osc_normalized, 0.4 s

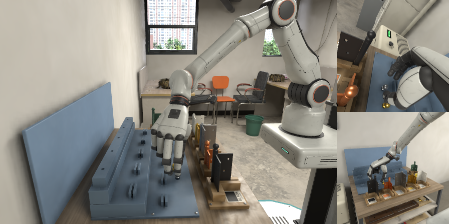R 628 239 11, 3 8 -100, 34 94 8, 44, tips 22 34 176, 34 99 178, 8 99 178, -14 57 94, -30 56 84. Base. Camera 675 801 359, -3 -96 -29, -100 4 0

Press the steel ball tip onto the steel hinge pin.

[-0.013, -0.006, -0.089, 0.000, 0.000, 0.000, 0.47, 0.002, 0.021, 0.000, 0.001, -0.034, 0.000, 0.006, -0.033, -0.002, 0.000, 0.000, 0.000, 0.000, 0.000, 0.000, 0.000, 0.000, 0.000]
